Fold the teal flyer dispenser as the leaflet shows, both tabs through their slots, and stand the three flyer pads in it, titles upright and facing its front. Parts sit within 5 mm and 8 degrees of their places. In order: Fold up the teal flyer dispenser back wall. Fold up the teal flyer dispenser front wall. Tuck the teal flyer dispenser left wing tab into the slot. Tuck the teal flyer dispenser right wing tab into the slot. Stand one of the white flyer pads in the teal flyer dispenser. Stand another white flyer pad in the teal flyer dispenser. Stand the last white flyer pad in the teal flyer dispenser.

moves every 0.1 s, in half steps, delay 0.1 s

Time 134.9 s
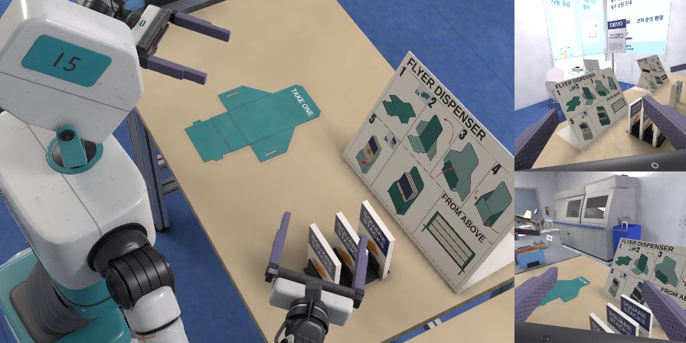C553 R525815458519515597596520478128e474869384 L476810557594512468469490405128e376864599

hold
B496500494
B486500479
B474501461
R495498492 L498498494 B466502449
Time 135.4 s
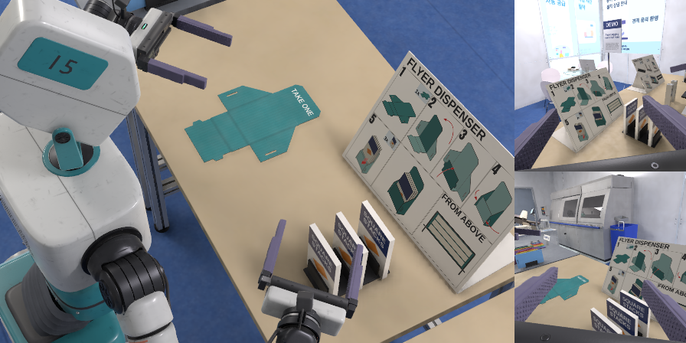C553 R521815451523515596594520474128e470869381 L476810551592512464465490407128e378864599

B464502446
B468501451
B477501465
B490500484
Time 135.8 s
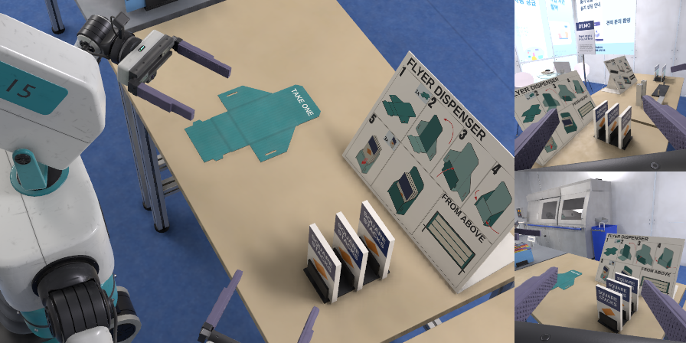C553 R502814424538515591589520460128e441869363 L473810530586512450451490413128e384864593

R505502508 L502502506
R506502506
L500500500
hold
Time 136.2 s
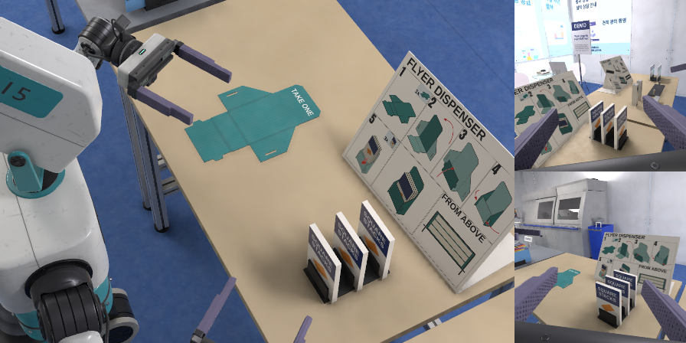C553 R501815423539515591589520459128e435869361 L473810529585512449450490414128e385864592

hold
hold
R495508520498496500500 L507508508500496502495
R491516543494494498500 L513518519500492506500
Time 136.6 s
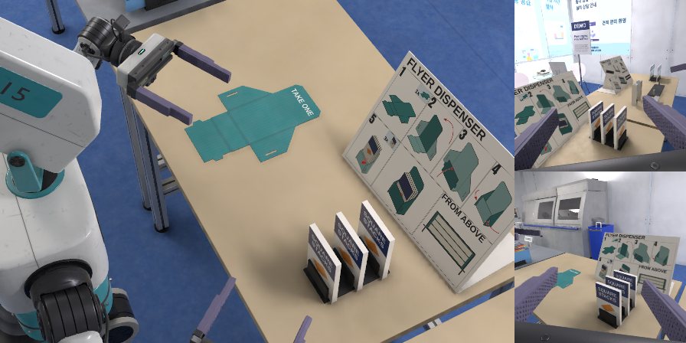C553 R500815423539515591589520459128e436869361 L473810529585512449450490414128e385864592

R489526565492490499500 L522528530501488510500
R484536583490486499500 L527534538503484512500
R479540594488484497500 L533542546503480514500
R475540596488484497500 L536546550503480514500
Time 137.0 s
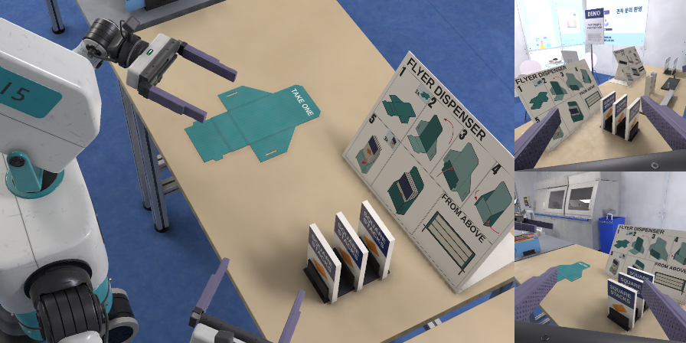C553 R497821439531521593592516466128e436869361 L478816536589520459460488409123e384864593

R475540596490484499500 L536548552503480514500
R475538596490486499500 L534548552503478516500
R473538596488486497500 L534548552503478516500
R473538594490486497500 L534546550503478516500
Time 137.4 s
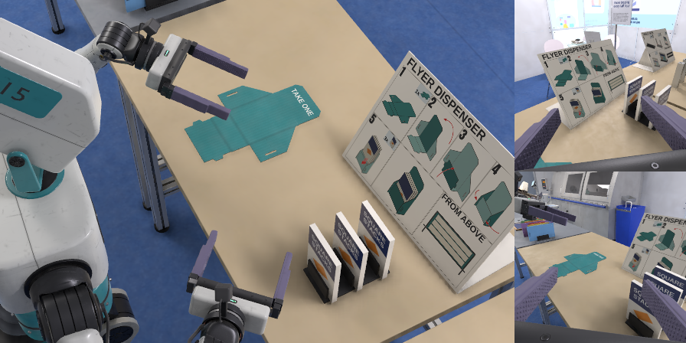C553 R492830461520529594596512475128e441864359 L486827548591531473477486404123e383863593

R476534584492486499500 L531540546503480514500
R477530572492488499500e549422484 L527534540503482512500
R481528566492490499500e554440498 L523534536503484510500
R481528566492490497500e563496535 L523534536503486510500
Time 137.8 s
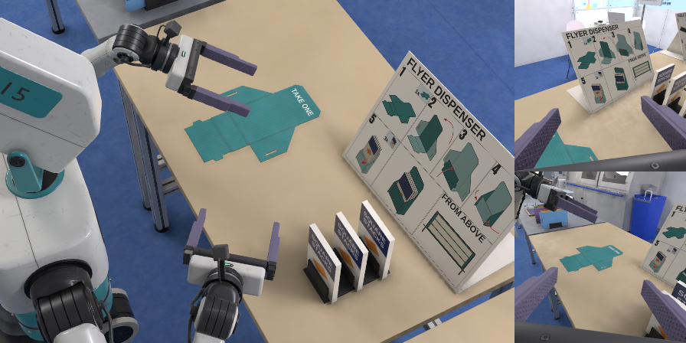C553 R486838479511536593598509485128e451851355 L493836558591540488493486401123e386862593

R481528570492490499500e569532565 L525536536501484512500
R480530578492488499500 L527538540501482514500
R476536588492486499500 L529540546503480514500
R473538594490486497500 L532546550503480514500
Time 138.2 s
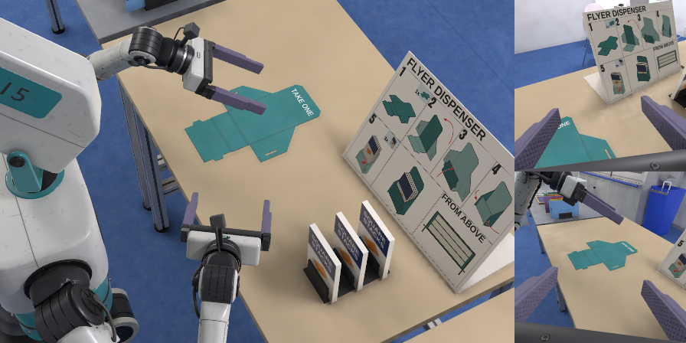C553 R481844495503542591599507493128e466854368 L499844566587549500507488401123e390862592

R473538596488486497500 L532548552503480514500
R473540594488486499500 L532550550503480514500
R473542594488486499500 L532552548503480514500
R475542592490486497500 L532552548503482514500
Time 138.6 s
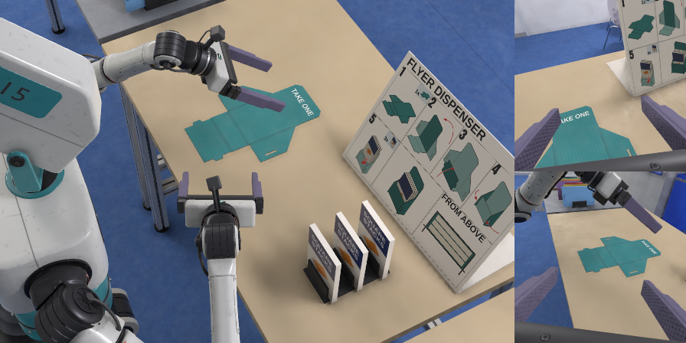C553 R475853516494549587600506504128e478861392 L506855578580558514523491403123e396862590

R475546592490486497500 L531552546503484512500
R475550590490488499500 L529556542503484510500
R476554588492490499500 L529556540501486508500
R478556588494492498500 L529558538501488508500
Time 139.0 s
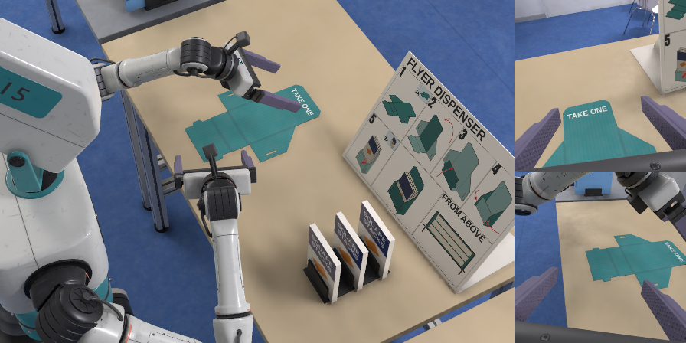C553 R469864536486556582599505514128e482863414 L513868588572565524535496407123e401862587

R478560586494492498500 L529558536502490506500
R480560582494492498500 L526556532502492506500
R482558578494494498500 L524550528500492506500
R485550567496496498500 L520538523500494504500
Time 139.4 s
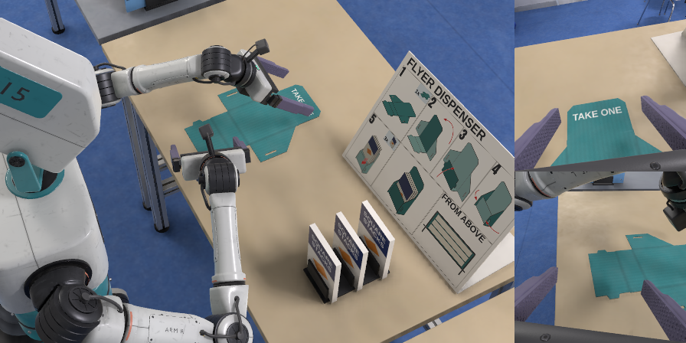C553 R464877554481560578598505520128e480865431 L519880596566569530543499409123e405863584

R488538551498496498500 L513528515502496502500
R492522531 L507516510
R499510512 L502506502500498500500
R500502502500500500500
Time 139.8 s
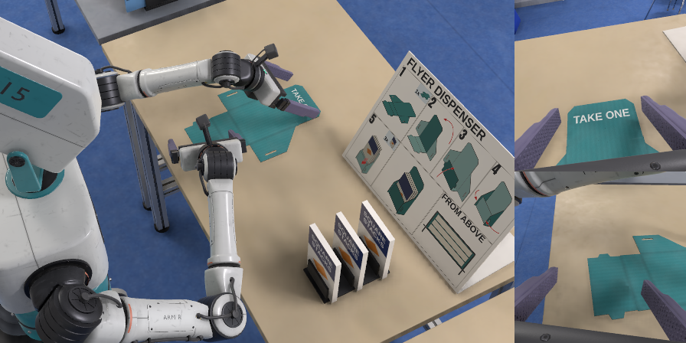C553 R462884564480562576597504522128e476865441 L522886598564569532545500411123e407863583

hold
hold
hold
L500512502
L500524504
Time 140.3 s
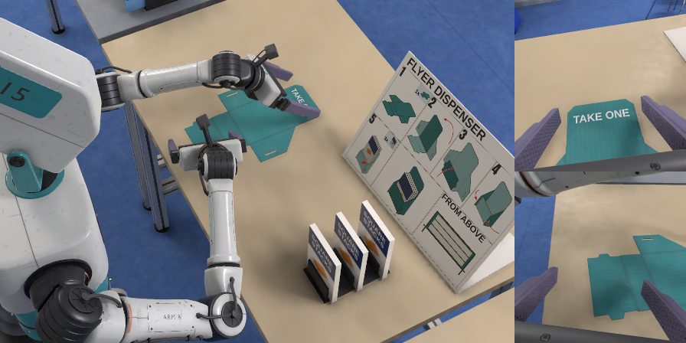C553 R462884564480562576597504523128e476866441 L522886598564569533545500411123e408863582

L500528502
L500522500
L500514500
L500506500
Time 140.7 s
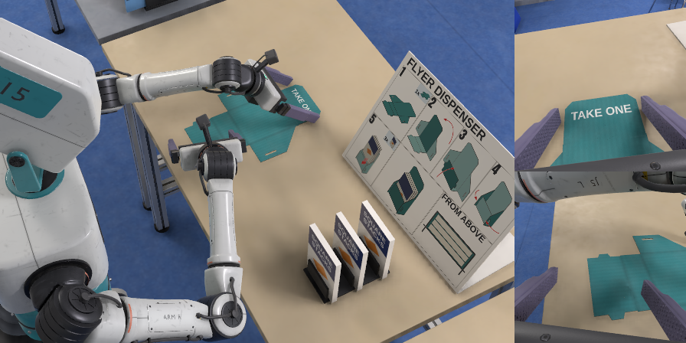C553 R462884564480562576597504522128e476866441 L522890599564569533545500411123e407865582

hold
R502502500 L500506500500500502497
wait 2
L500506500500500500496
hold
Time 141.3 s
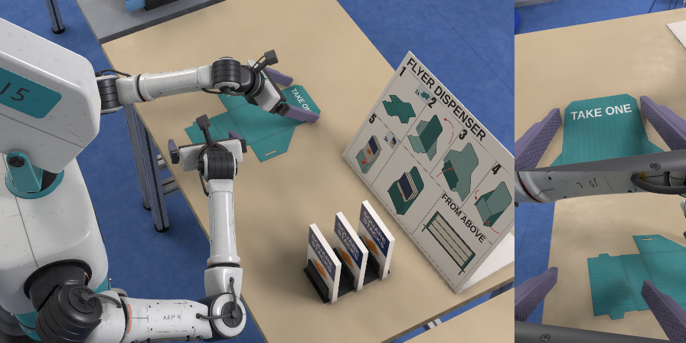C553 R462884564480562576597504523128e476866441 L522890599564569533545500411120e406865582

L500506500500500502497
hold
L500506500500500502497
hold
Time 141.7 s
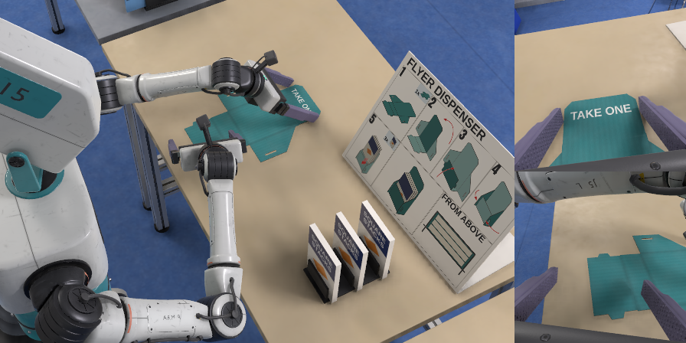C553 R462884564480562576597504522128e476866441 L522890599565569533545500411116e406865582

L498506502
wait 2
L495500490500504502500
R500502500 L491496481500508502500
R500510500 L490496477500508500500
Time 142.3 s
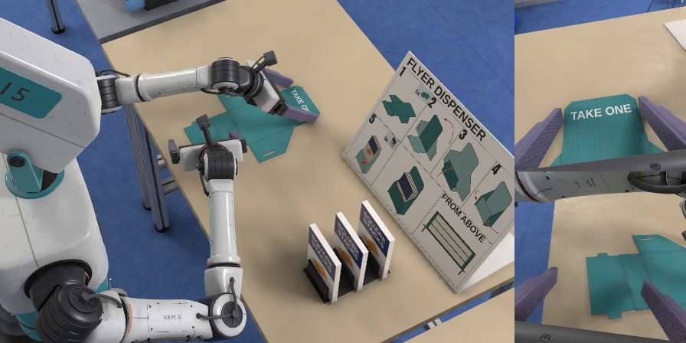C553 R462884564480562576597504522128e476866441 L521890597565569531543500410115e406865582

R500520500 L491496481500508500500
R500524500 L495500488
R500522500
R500518500 L500500500
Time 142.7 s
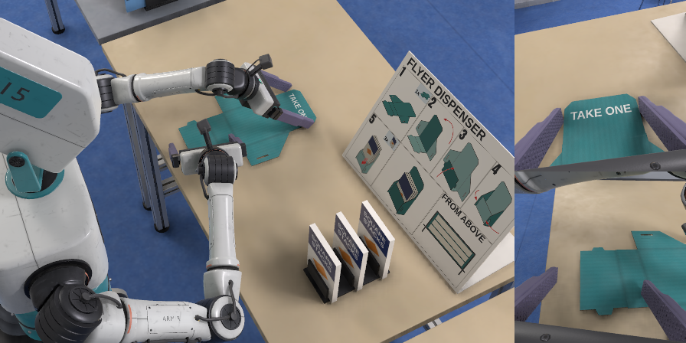C553 R462888564480562576597504523128e476867440 L520890594566569528539500408115e404866583

R500516500 L500496500
R500516498 L498482500502500496500
L496468498505500490500
L492452497507500485500
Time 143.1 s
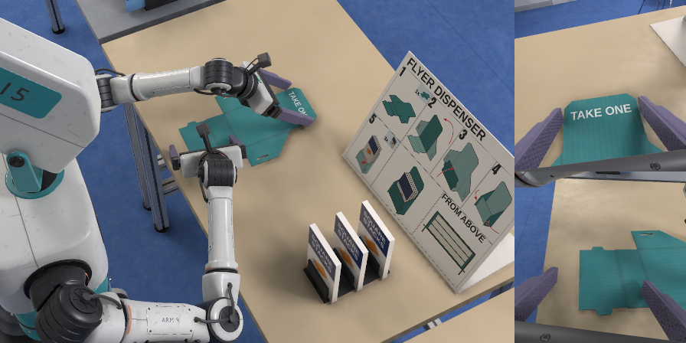C553 R462889564480561577597503523128e475868440 L519887594568567529539500408115e403866583

L485440493507502483500
L479436491507502481500
L477442492507500483500
L479454493507500485500
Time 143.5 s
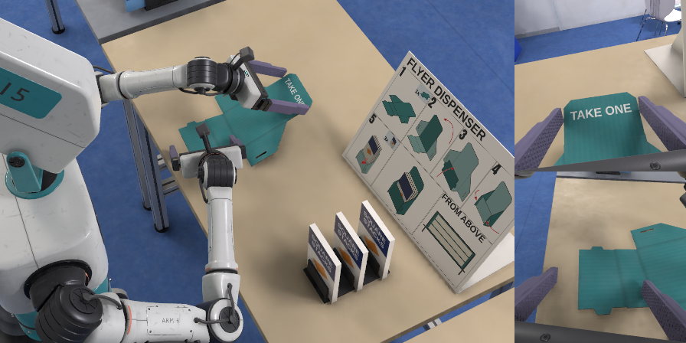C553 R462889564481561577597502523128e475868440 L516874592577555533539500408115e398866586

L486470495503500490500e481496511
L500500500500500500500
L514530505497502510500
L523554508493502517500
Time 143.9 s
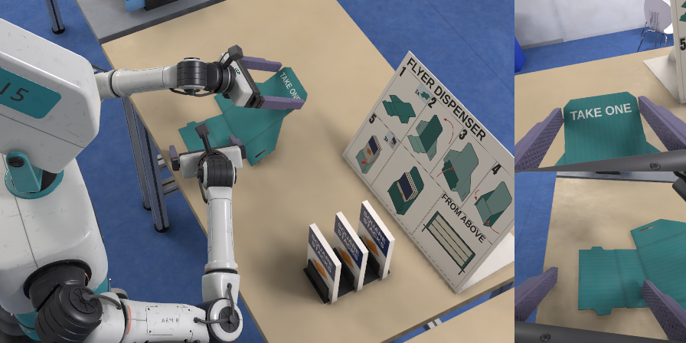C553 R462889564481561577597502523128e475868440 L514870592579552534539500408115e394866587

L523564510491500519500
L519558507493500517500
L512542505495500512507
L506522504
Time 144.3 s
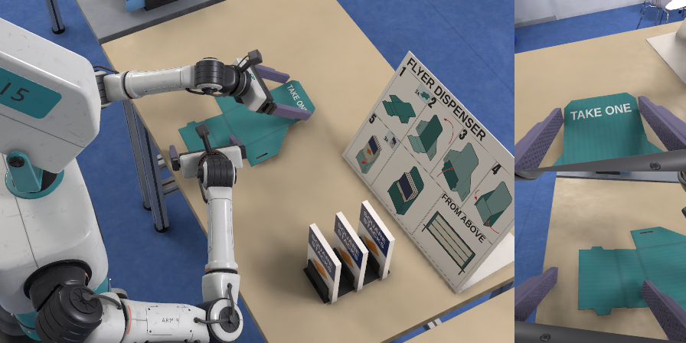C553 R462889564481561577597502523128e475868440 L518883593572563530539500408115e400866585

hold
L502502502
L502504500
L502512500
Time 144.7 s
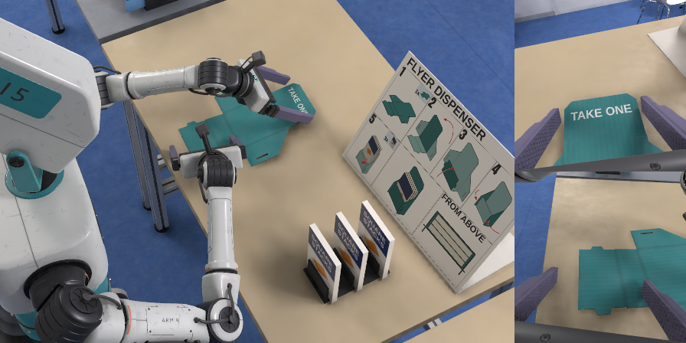C553 R462889564481561577597502523128e475868440 L519884594571564530539500408122e401865585

L504522502
L506526504
L504522504
L502514502
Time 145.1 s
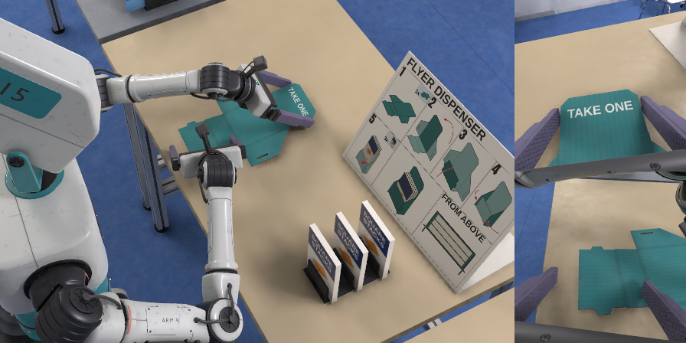C553 R462889564481561577597502523128e475868440 L520889594571564530539500408122e401867584

hold
hold
L502500500500500500497
L500500500500500500496
hold
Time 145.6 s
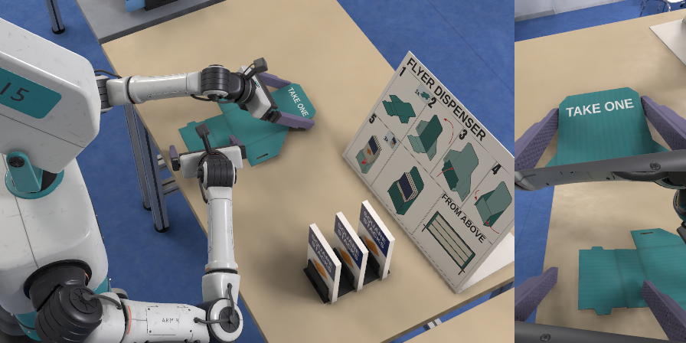C553 R462889564481561577597502523128e475868440 L520890594571564530539500408122e401867584

L500500502500500500497
hold
L502500502500500500497
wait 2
L502502502500500500496
L502502502500500500508
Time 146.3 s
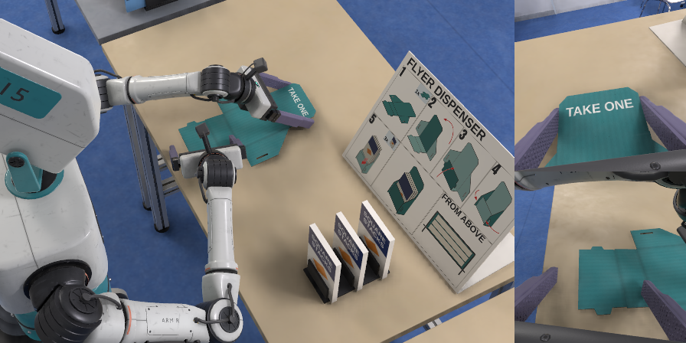C553 R462889564481561577597502523128e475868440 L520890594571564530539500408115e401867584

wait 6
L498482500500500500509
L492462499
L486446495
L477438490498500500500
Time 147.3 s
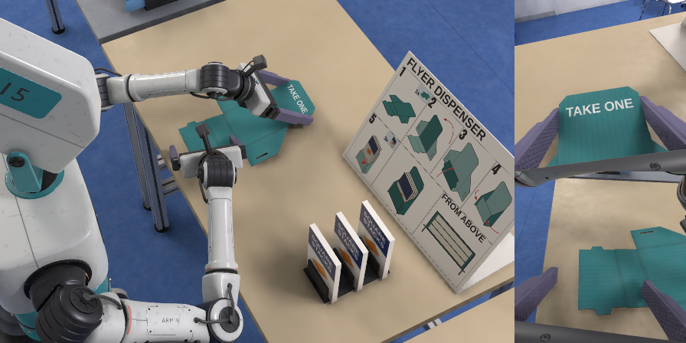C553 R462889564481561577597502523128e475868440 L519886594570564531539501408116e401866585

L471436486
L467438484
L461444483
L455446481
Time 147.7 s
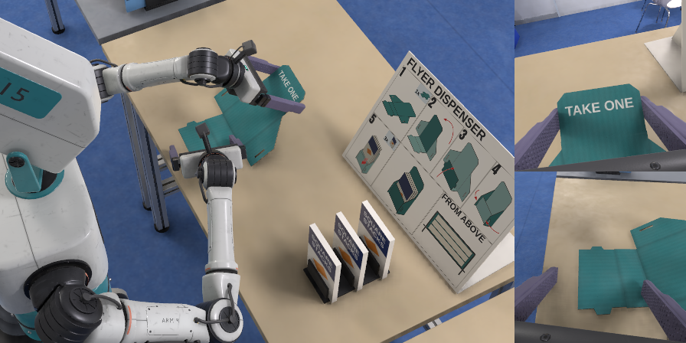C553 R462889564481561577597502523128e475868440 L513872591570564531540501408116e401862588

L450452480
L446458478
L442466476
L440472474
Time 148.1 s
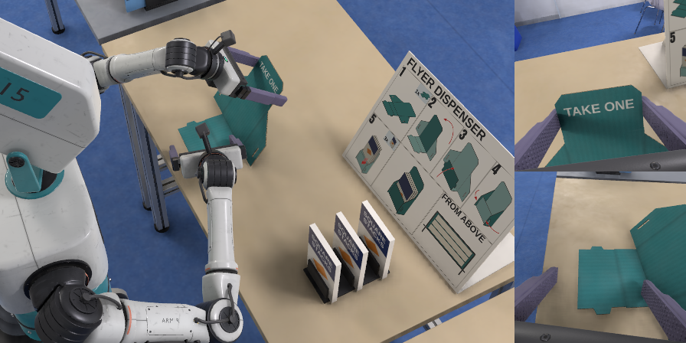C553 R462889564481561577597502523128e475868440 L502860586570564531540501408116e397859591

L438480474
L438486474e469488518
L448494478e469480520
L461500485e477484516
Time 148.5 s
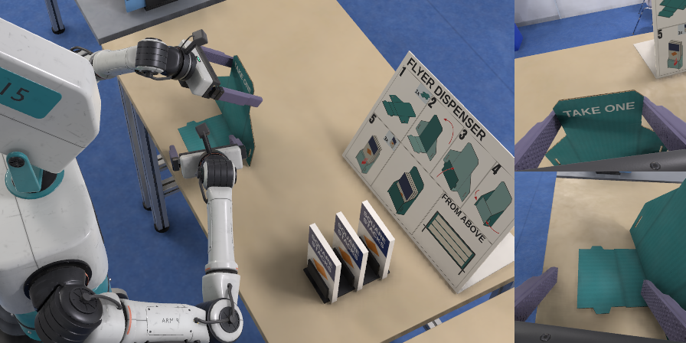C553 R462889564481561577597502523128e475868440 L488855580571563531539500408116e391858594

L479502491e488492507
hold
hold
hold
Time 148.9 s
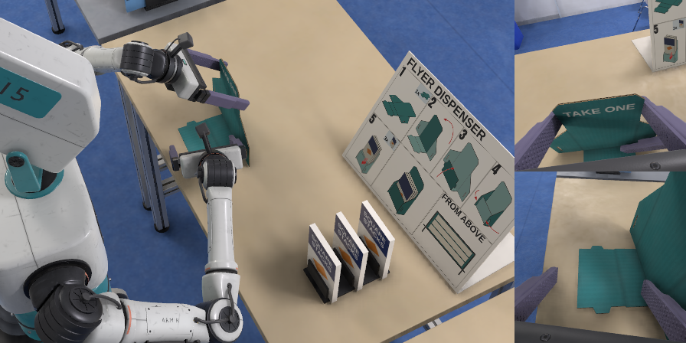C553 R462889564481561577597502523128e475868440 L483855578571564531540500408115e388856596

L500502500500500500504
R500512496
R501502486 L500506500
R504494472 L498508500500500500500
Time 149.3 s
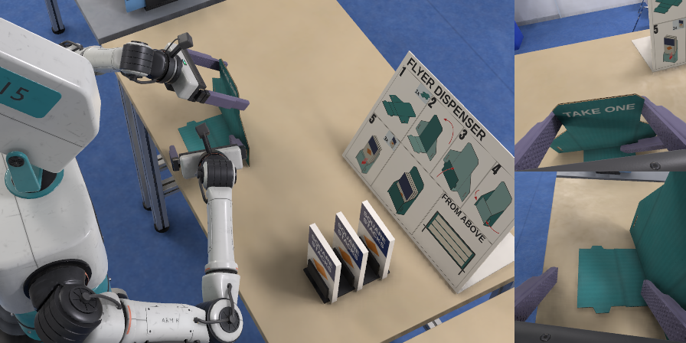C553 R462889564481561577597502523128e475868439 L482855578571564531540500408115e388856596

R509484461 L498510500
R514478451500496500500
R523474436504492498500
R532474423504492498500
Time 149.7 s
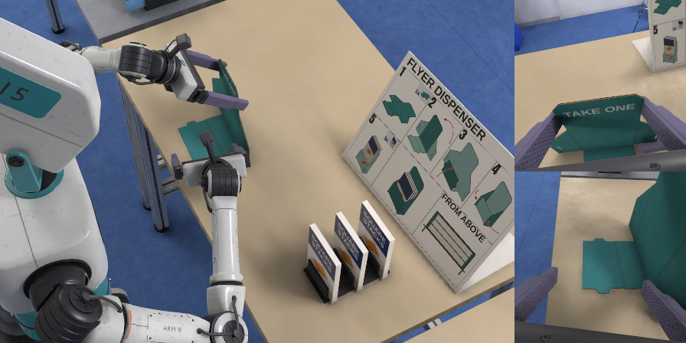C553 R465886554479561576597502524128e477867432 L482855578571563531540500408115e387856596

R538476421504490500500e511496425
R543478431506486500500
R548490476506484500500
R544504529504484500500
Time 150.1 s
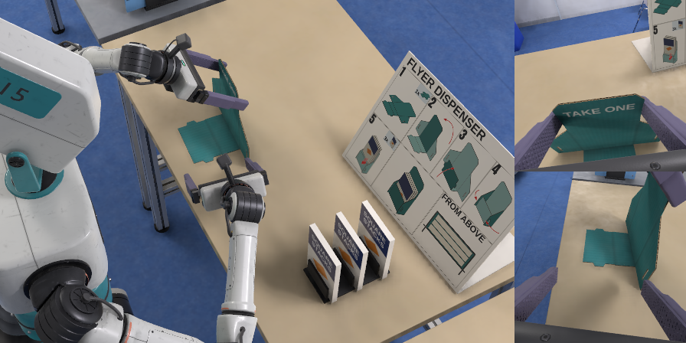C553 R474880538474558577595500532128e480866417 L482854578571563531540500408115e387856596

R511514567500488500500
R478520582
R464522587500502500500
R464522583
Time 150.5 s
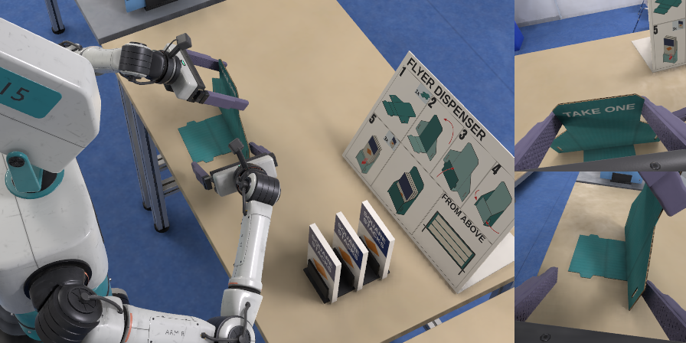C553 R474883553468557575592500539128e481864429 L482855578571563531540500408115e387856596

R471520566
R477520548
R488522531502500498500
R493524517502500498500
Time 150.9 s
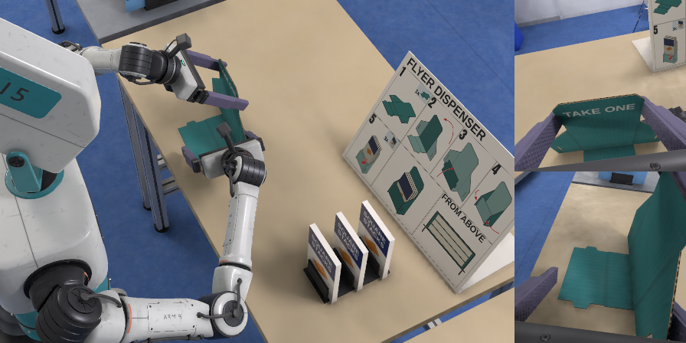C553 R468888566468557576592500539128e477864441 L482855578571563531540500408115e387856596

R496514506
R498506502
hold
R500506502498500498495
hold
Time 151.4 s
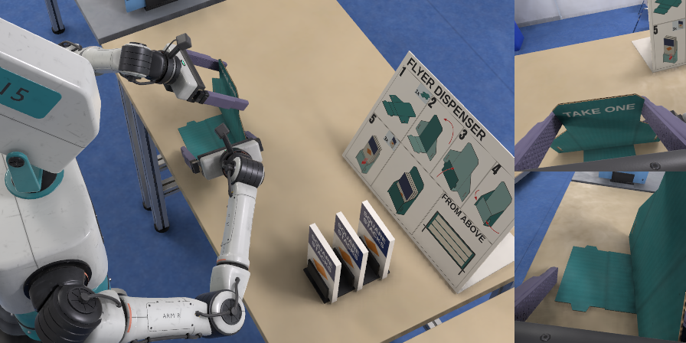C553 R468890567468557576592499539128e476865443 L482855578571563531540500408115e387856596

hold
hold
R502506502502502500495
hold
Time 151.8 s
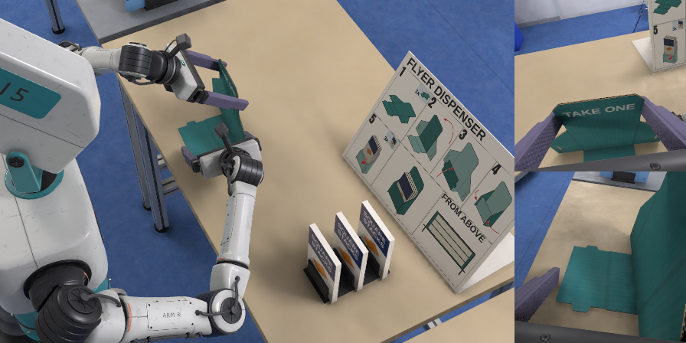C553 R467890567468557575592499539123e476865443 L482855578571563531540500408115e387856596

R502504502500502498495
hold
R502504502500500498495
hold
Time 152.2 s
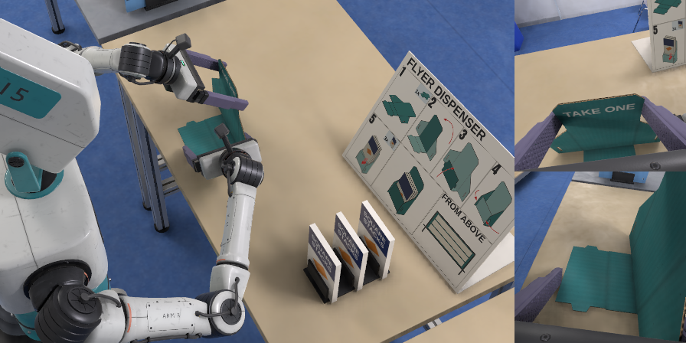C553 R467890567468557576592500539115e476865443 L482855578572563531539500408115e387856597

R502504502500500496495
R502504502500500496504
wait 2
R502500502496500506500
R504494504493500515490
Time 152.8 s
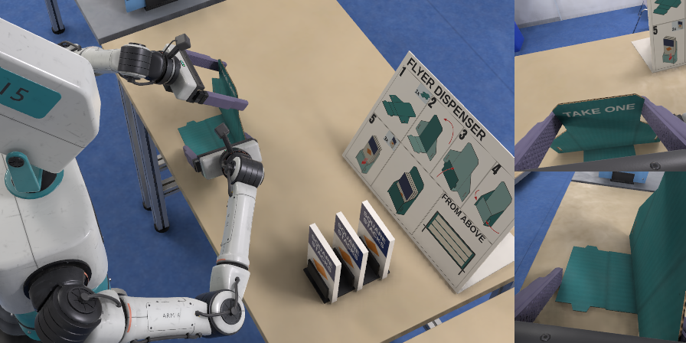C553 R467890567468557576592501539114e476865443 L482855578572562531539500408115e387856597

R508488503490500523500
R510486505486502529500
R510484505486502531500
R513486507486502529500
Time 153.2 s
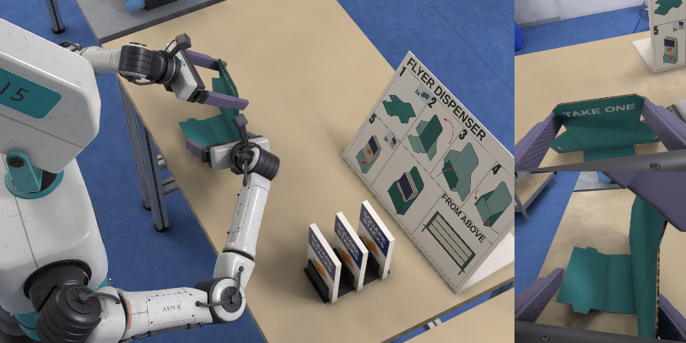C553 R469887567456556571590523538111e476862448 L482854578572563531540500408115e387856596

R515484507491502517500
R517482509498502502500
R523474510507502483500
R521472509514502469500
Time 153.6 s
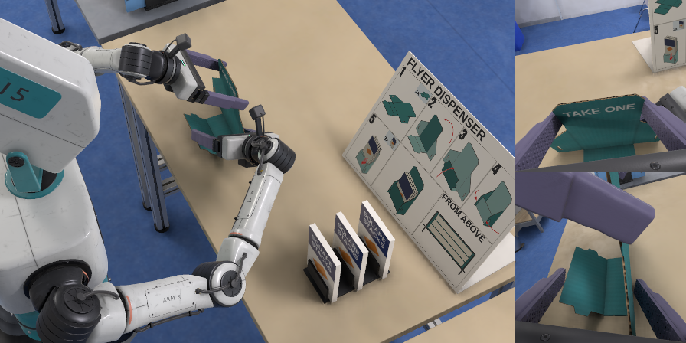C553 R471883569450554568587534537104e476856454 L482854578572562531540500408115e387856596

R517476507514502467500
R510488505509502481500
R506498502504500494500
hold
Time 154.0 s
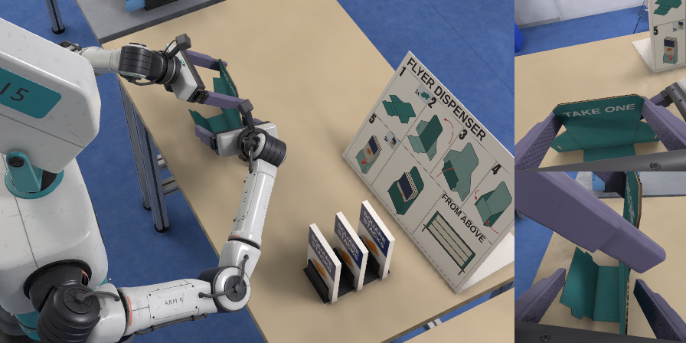C553 R474878570461557572591515538104e479855450 L482855578572562531540500408115e387856597

hold
R500500500 L500500500500500500500
hold
hold
hold
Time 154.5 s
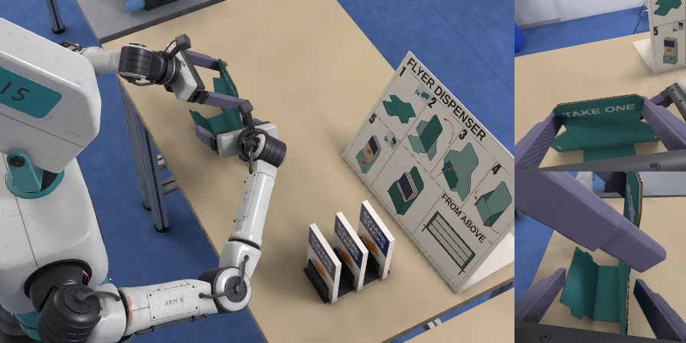C553 R474878569461557573591515538104e479856450 L482854578572562531540500408115e387856596

hold
R500500502
R504496502503500492500
R506490504507500485500
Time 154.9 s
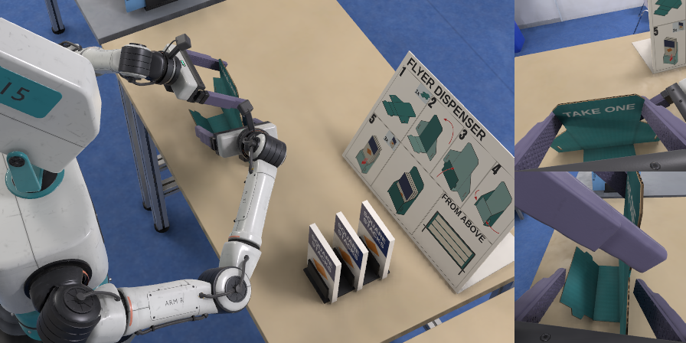C553 R474878570461557572591515538104e479856450 L482854578572562531540500408115e387856596

R508490503507500483500
R508490503507500483500
R504494502503500490500
hold
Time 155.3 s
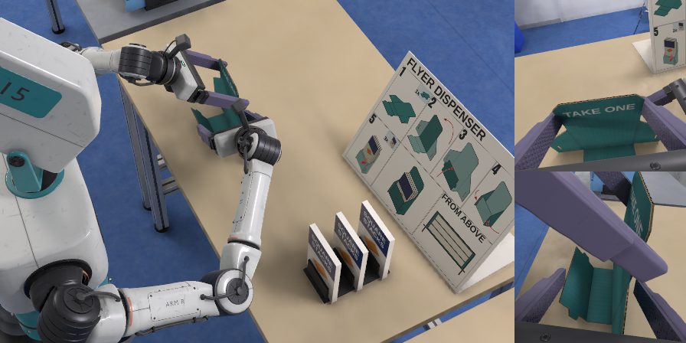C553 R475876570467557575592502539104e480855448 L482854578572562531540500408115e387856596

hold
R502502502500500500460
R502502502500500500460
R500500500500500500460
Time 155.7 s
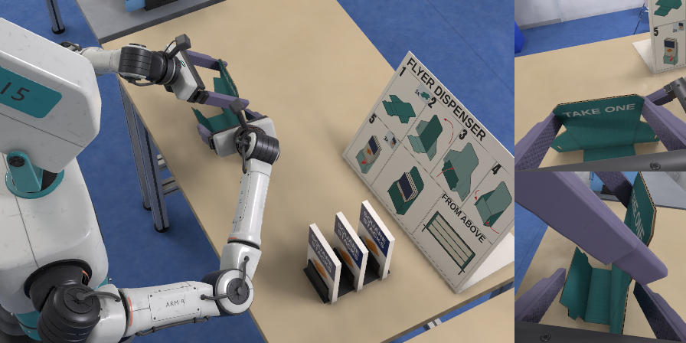C553 R475876570468557575592501539104e480855448 L482854578572562531540500408115e387856596

R500502500500500498460
R500502500500500498474
hold
hold
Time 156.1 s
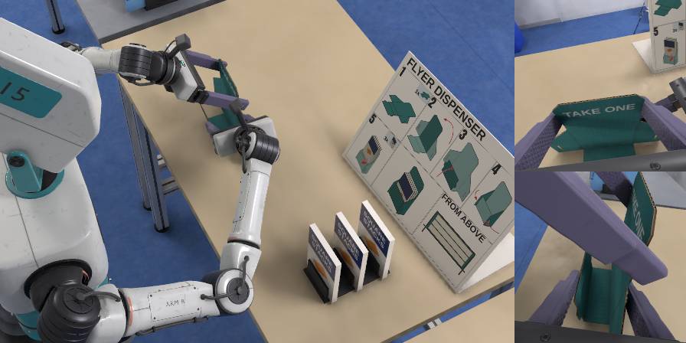C553 R475876570468558575592500539064e480855448 L482854578572562531540500408115e387856596

hold
R500500500500500500497
hold
hold
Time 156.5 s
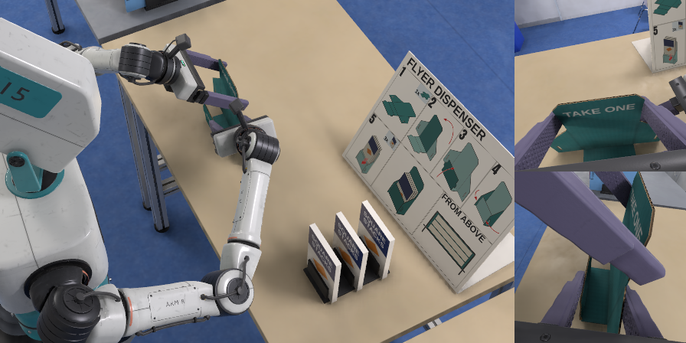C553 R476876570468558575592500539048e480855448 L482854578572562531540500408115e387856596

R500516500 L502502502500500500513
R500532500
R500544500
R502546502500500500503
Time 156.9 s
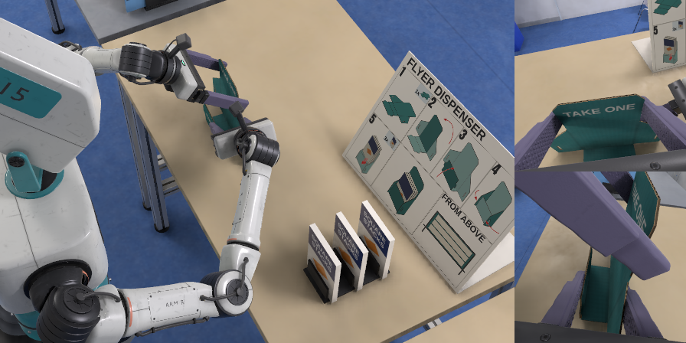C553 R476879570468557576592500539048e480856448 L482854578572563531540500408115e387856596

R502544502
R500536500498500500497 L498498500
R500522500 L492498499500510500500
L484500497500520500500
